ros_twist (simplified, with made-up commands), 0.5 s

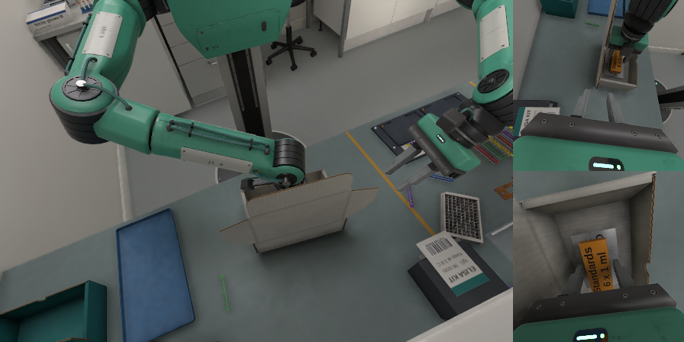R 594 5 56, 0 0 -100, -100 -1 0, 55. L 662 210 208, 1 -64 -77, -100 -2 1, 32. Base. Camera 898 -64 689, -58 1 -81, 22 96 -14

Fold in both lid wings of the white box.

right_twist: {linear: {x: -0.007, y: -0.011, z: 0.078}, angular: {x: 0.10, y: -0.02, z: 0.35}}
right_gripper: {position: 0.055}
left_twist: {linear: {x: 0.010, y: -0.070, z: -0.070}, angular: {x: -0.01, y: 0.00, z: -0.02}}
left_gripper: {position: 0.031}
cmd_vel: {linear: {x: 0.000, y: 0.000}, angular: {z: 0.000}}
